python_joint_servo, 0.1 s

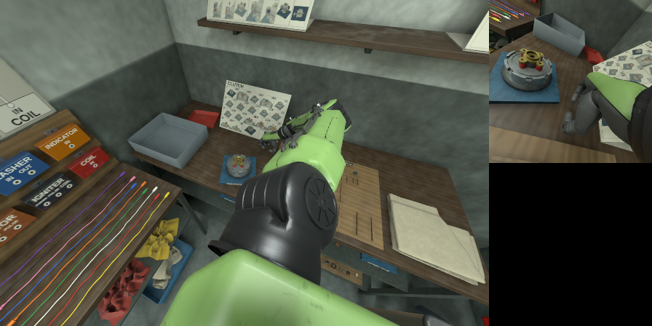R joints -52 75 52 37 87, 216 -673 90, 3 11 -99, 98 -18 1, 14, tips 17 26 107, 17 67 108, 6 43 74, -10 40 66. Torso joints 858. Base. Head -66 52. Camera 81 -69 756, 25 -56 -79, -91 -41 0
arm.servo_j([-0.903, 1.309, 0.900, 0.653, 1.518])
arm.gripper.move(0.014)
arm.move_thumb(0.017, 0.026, 0.107)
arm.move_index(0.017, 0.067, 0.108)
arm.move_middle(0.006, 0.043, 0.074)
arm.move_ring(-0.010, 0.040, 0.066)
torso.move(0.858)
base.move(0.000, 0.000, 0.000)
head.move(-1.153, 0.909)

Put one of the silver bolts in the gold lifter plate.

arm.servo_j([-0.883, 1.235, 0.772, 0.701, 1.572])
arm.gripper.move(0.013)
arm.move_thumb(0.017, 0.027, 0.107)
arm.move_index(0.017, 0.066, 0.108)
arm.move_middle(0.006, 0.044, 0.074)
arm.move_ring(-0.010, 0.041, 0.066)
